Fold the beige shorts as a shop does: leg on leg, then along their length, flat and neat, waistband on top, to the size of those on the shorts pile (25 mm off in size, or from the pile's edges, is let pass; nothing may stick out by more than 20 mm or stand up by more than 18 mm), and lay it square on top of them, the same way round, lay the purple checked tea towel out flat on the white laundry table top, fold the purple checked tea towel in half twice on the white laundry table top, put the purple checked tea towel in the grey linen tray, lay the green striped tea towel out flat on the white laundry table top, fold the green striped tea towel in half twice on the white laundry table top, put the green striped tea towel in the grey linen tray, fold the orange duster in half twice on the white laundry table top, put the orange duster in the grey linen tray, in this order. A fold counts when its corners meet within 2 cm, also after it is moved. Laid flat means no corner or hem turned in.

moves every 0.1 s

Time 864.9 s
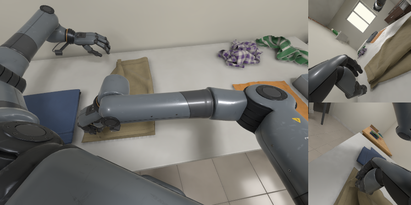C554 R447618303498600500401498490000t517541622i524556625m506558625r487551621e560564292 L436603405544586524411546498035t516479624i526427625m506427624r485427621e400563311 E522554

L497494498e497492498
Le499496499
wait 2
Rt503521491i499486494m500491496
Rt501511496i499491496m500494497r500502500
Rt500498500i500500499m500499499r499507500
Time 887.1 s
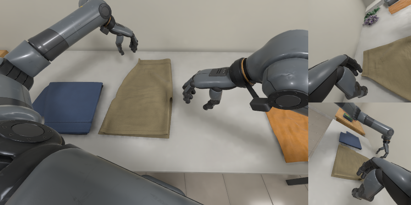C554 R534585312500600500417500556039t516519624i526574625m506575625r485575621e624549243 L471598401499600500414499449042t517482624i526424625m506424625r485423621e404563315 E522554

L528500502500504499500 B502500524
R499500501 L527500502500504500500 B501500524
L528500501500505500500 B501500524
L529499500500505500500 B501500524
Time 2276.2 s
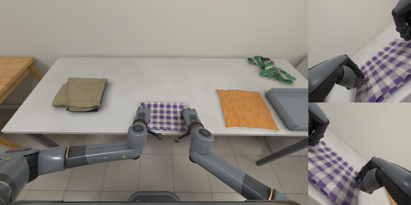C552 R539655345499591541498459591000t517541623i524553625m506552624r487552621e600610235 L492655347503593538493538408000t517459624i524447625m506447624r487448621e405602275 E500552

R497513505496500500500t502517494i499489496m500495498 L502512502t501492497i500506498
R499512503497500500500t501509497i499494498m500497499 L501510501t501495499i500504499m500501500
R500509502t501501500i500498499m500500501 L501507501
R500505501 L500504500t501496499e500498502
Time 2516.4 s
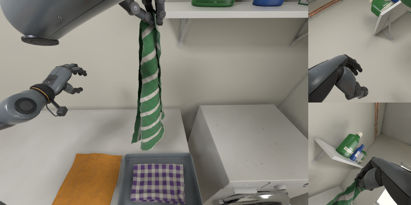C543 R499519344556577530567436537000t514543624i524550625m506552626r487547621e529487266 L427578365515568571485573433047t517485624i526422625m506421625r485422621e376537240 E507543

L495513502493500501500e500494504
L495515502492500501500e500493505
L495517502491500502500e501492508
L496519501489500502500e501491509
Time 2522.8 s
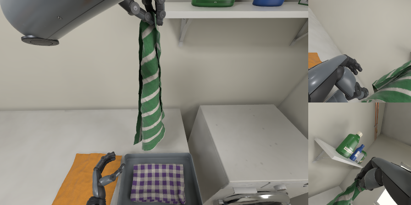C543 R499519344556577530567436537000t514543624i524550625m506552626r487547621e529487266 L461641312566500575575500434051t517487624i527419625m506419625r484419621e421600188 E507543

hold
hold
hold
hold
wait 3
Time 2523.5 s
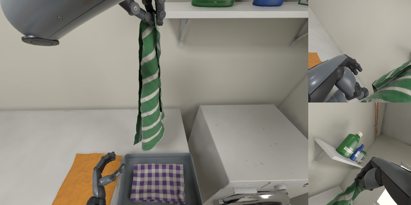C543 R499519344556577530567436537000t514543624i524550625m506552626r487547621e529487266 L461641312566500575575500434051t517487624i527419625m506419625r484419621e421600188 E507543

hold
hold
hold
hold
hold
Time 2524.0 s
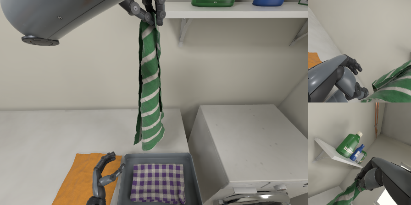C543 R499519344556577530567436537000t514543624i524550625m506552626r487547621e528487266 L461641312566500575575500434051t517487624i527419625m506419625r484419621e421600188 E507543

hold
hold
hold
hold
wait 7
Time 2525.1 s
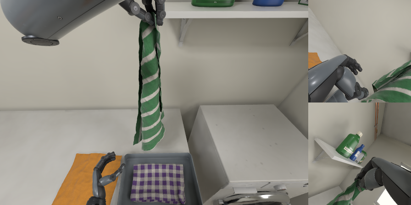C543 R499519344556577530567436537000t514543624i524550625m506552626r487547621e528487266 L461641312566500575575500434051t517487624i527419625m506419625r484419621e421600188 E507543

hold
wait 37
L502499503
L505497506t500499500i500501500m500501500r500501500
L509495509
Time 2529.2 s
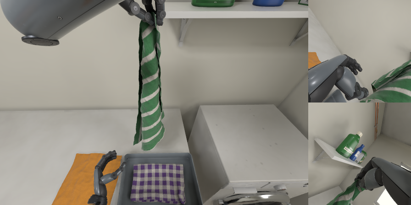C543 R499519344556577530567436537000t514543624i524550625m506552626r487547621e529487266 L462640314566500575575500434051t517487624i527420625m506419625r484419621e422601188 E507543

L511495511r500502500
L512495512t500495500i500502500m500501500
L512494512t500498500m500502500r500502500
L512494511t500497500i500502500
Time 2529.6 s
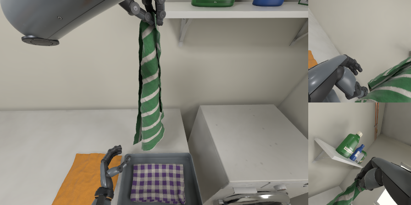C543 R499519344556577530567436537000t514543624i524550625m506552626r487547621e528487266 L468637319566500575575500434046t517484624i526422625m506421625r485421621e430604189 E507543

L511495511500499500500t500499500m500502500r500502500e514508504
L510495511i500501500r500501500e510507505
L509495509r500501500e509506505
L507497507i500501500m500501500e506504504
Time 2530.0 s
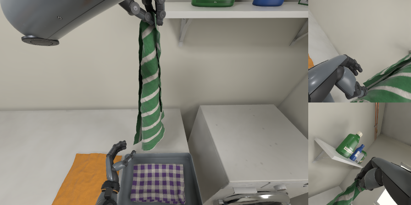C543 R499519344556577530567436537000t514543624i524550625m506552626r487547621e528487266 L472635324565500576576500435044t517483624i526422625m506422625r485423621e435608191 E507543

L505498505
hold
hold
hold
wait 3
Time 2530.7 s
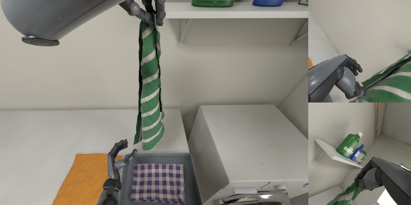C543 R499519344556577530567436537000t514543624i524550625m506552626r487547621e528487266 L473635325565500576576500435044t517483624i526423625m506423625r485423621e437608192 E507543

L500500499
hold
hold
hold
L502499502
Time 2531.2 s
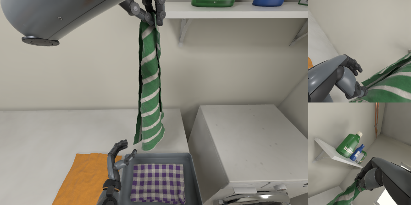C543 R499519344556577530567436537000t514543624i524550625m506552626r487547621e528487266 L473635324565500576576500435044t517483624i526423625m506423625r485423621e436608192 E507543

L504499505i500501500m500501500r500501500e498504504
L506499507
L507498508500501500500t500499500
L508498509e506506506
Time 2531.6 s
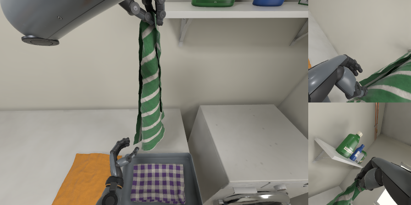C543 R499519344556577530567436537000t514543624i524550625m506552626r487547621e529487266 L475634327566500575575500434043t517483624i526424625m506424625r485423621e438610194 E507543

L508498509i500501500r500501500e504506508
L508498508m500501500
L508498508t500499500r500501500e508505506
L507498508
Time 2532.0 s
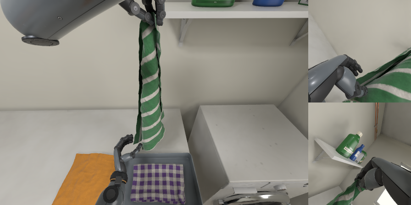C543 R499519344556577530567436537000t514543624i524550625m506552626r487547621e528487266 L479634331566500575575500434041t517482624i526425625m506425625r485424621e441613197 E507543

L506499507
L504499505e498504506
L503499503501500500500e491504506
Le495502503
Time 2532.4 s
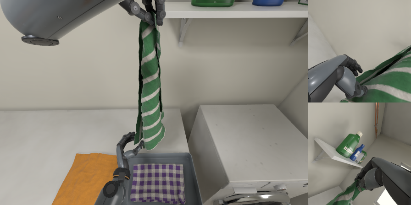C543 R499519344556577530567436537000t514543624i524550625m506552626r487547621e528487266 L481633333566500575575500434041t517482624i526425625m506425625r485424621e441614199 E507543

hold
hold
hold
hold
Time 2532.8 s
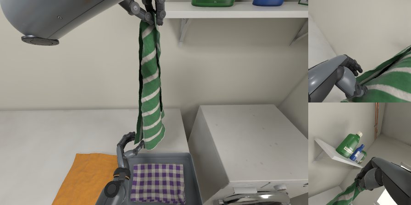C543 R499519344556577530567436537000t514543624i524550625m506552626r487547621e528487266 L481633334566500575575500434041t517482624i526425625m506425625r485424621e441614199 E507543

hold
L500500500
hold
hold
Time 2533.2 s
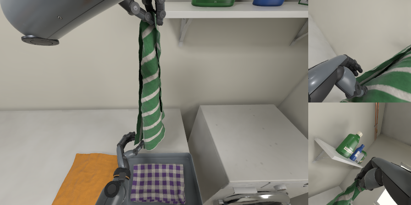C543 R499519344556577530567436537000t514543624i524550625m506552626r487547621e529487266 L481633333566500575575500434041t517482624i526425625m506425625r485424621e441614199 E507543

hold
hold
hold
hold
hold
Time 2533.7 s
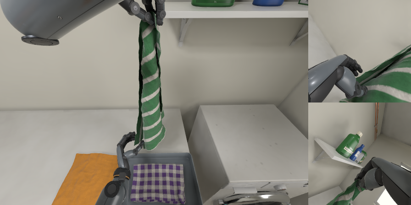C543 R499519344556577530567436537000t514543624i524550625m506552626r487547621e528487266 L481633334566500575575500434041t517482624i526425625m506425625r485424621e441614199 E507543

hold
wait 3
Lt500498500i500502500m500502500r500502500
Lt500494500i499506500m500505500r500505500
Lm500505500r500505500
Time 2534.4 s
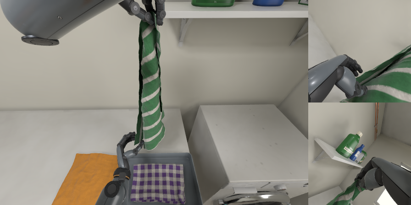C543 R499519344556577530567436537000t514543624i524550625m506552626r487547621e528487266 L481633334566500575575500434037t517480624i526427625m506427625r485426621e441614199 E507543

Lt500495500i499506500m500505500r500505500
Lt500495500i499506500m500505500r500505500
Lt500495500i499506500m500505500r500505500
Lt500495500i499506500m500505500r500505500
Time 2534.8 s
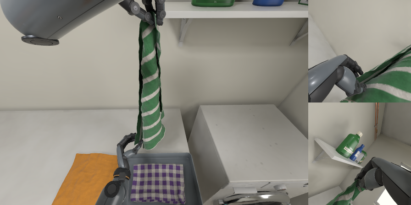C543 R499519344556577530567436537000t514543624i524550625m506552626r487547621e528487266 L481633334566500575575500434024t517474624i525434625m506433625r486433621e441614199 E507543

Lt500494500i499506500m500505500r500505500
Lt500494500i499506500m500505500r500505500
Lt500494500i499507500m500505500r500505500
Lt500494500i499507500m500505500r500505500
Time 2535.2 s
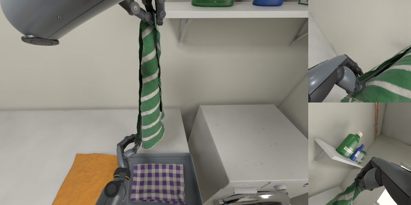C543 R499519344556577530567436537000t514543624i524550625m506552626r487547621e528487266 L481633334566500575575500434010t517467624i525442625m506439625r486439621e441614199 E507543

Lt500494500i499507500m500505500r500506500
Lt500494499i499507499m500506500r501506500
Lt500494499i499507498m500506499r501506500
Lt500494499m500506499r501506500
